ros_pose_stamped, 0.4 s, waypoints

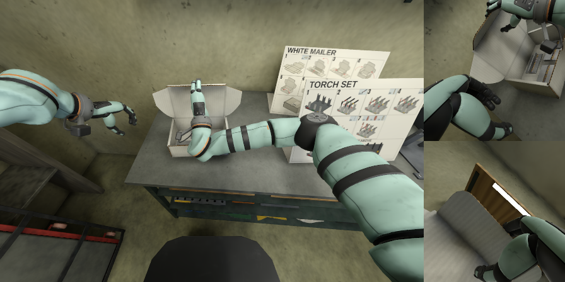R 588 52 215, 98 5 -17, 17 1 99, 41, tips 13 13 104, 18 67 105, 4 66 105. L 454 261 177, 8 -4 -100, -90 42 -9, 32, tips 13 -17 105, 18 -61 106, 3 -61 105. Base. Head 0 43. Camera 147 2 488, 63 0 -78, 0 -100 0
right_pose: {position: {x: 0.5880, y: 0.0521, z: 0.2155}, orientation: {x: 0.527, y: 0.553, z: 0.466, w: 0.446}}
right_gripper: {position: 0.0408}
right_thumb: {thumb_x: 0.0130, thumb_y: 0.0132, thumb_z: 0.1045}
right_index: {index_x: 0.0179, index_y: 0.0672, index_z: 0.1054}
right_middle: {middle_x: 0.0037, middle_y: 0.0661, middle_z: 0.1052}
left_pose: {position: {x: 0.4536, y: 0.2613, z: 0.1771}, orientation: {x: -0.536, y: 0.843, z: -0.036, w: 0.023}}
left_gripper: {position: 0.0317}
left_thumb: {thumb_x: 0.0130, thumb_y: -0.0169, thumb_z: 0.1045}
left_index: {index_x: 0.0177, index_y: -0.0613, index_z: 0.1055}
left_middle: {middle_x: 0.0030, middle_y: -0.0612, middle_z: 0.1052}
base: {forward: 0.0000, left: 0.0000, turn_left: 0.000}
head: {pan: 0.000, tilt: 0.750}

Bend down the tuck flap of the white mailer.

right_pose: {position: {x: 0.5882, y: 0.0522, z: 0.2148}, orientation: {x: 0.527, y: 0.554, z: 0.466, w: 0.446}}
right_gripper: {position: 0.0391}
right_thumb: {thumb_x: 0.0131, thumb_y: 0.0126, thumb_z: 0.1045}
right_index: {index_x: 0.0180, index_y: 0.0638, index_z: 0.1054}
right_middle: {middle_x: 0.0027, middle_y: 0.0661, middle_z: 0.1052}
left_pose: {position: {x: 0.4541, y: 0.2614, z: 0.1767}, orientation: {x: -0.536, y: 0.843, z: -0.036, w: 0.023}}
left_gripper: {position: 0.0314}
left_thumb: {thumb_x: 0.0131, thumb_y: -0.0175, thumb_z: 0.1043}
left_index: {index_x: 0.0176, index_y: -0.0610, index_z: 0.1053}
left_middle: {middle_x: 0.0030, middle_y: -0.0613, middle_z: 0.1053}
base: {forward: 0.0000, left: 0.0001, turn_left: 0.000}
